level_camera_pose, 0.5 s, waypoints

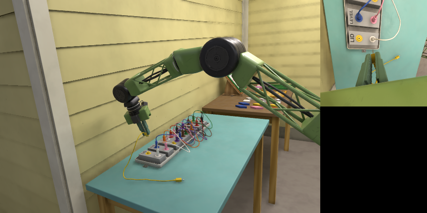R -97 417 1050, 30 95 10, 93 -27 -25, 11. Base. Camera 1400, -2 26 97, 100 8 0
R476604513530595510593473475011 B500500500

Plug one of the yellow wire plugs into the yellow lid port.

R473612526500590456600496493000
